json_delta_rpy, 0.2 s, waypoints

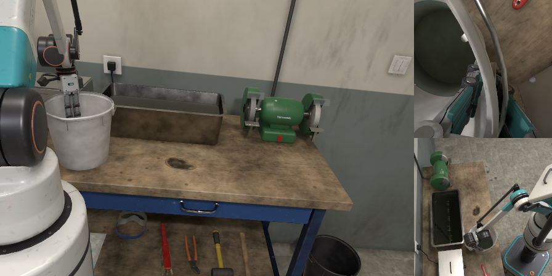R 360 511 121, -2 -13 -99, 16 98 -13, 6. Camera -55 -505 632, 66 58 -48, 69 -71 11

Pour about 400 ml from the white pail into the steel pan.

{"arm": {"position": {"x": 0.0, "y": -0.1, "z": 0.2}, "rotation": {"roll": -0.1, "pitch": 0.0, "yaw": -0.3}, "grip": 0.00}}
